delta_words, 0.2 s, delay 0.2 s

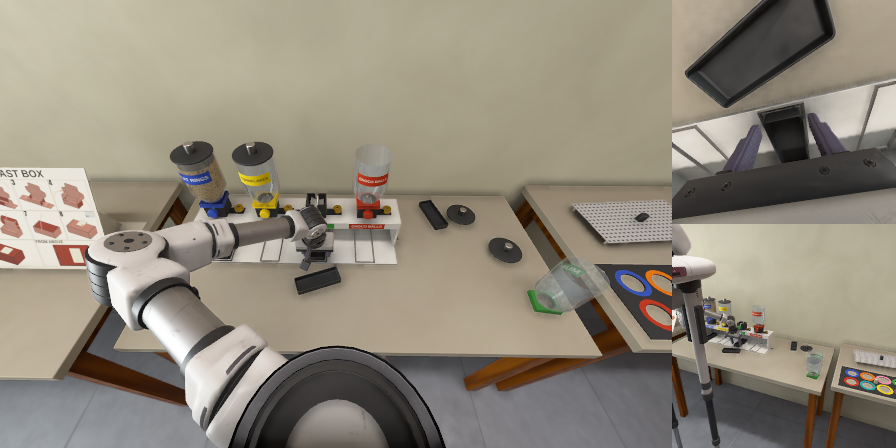R -63 692 482, 0 97 26, -100 0 1, 65. Base. Head 1 49. Camera 730, 0 75 66, 100 0 0

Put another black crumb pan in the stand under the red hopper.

R left 1 up 83 away 1 tipaway 0 open 9 B500500500
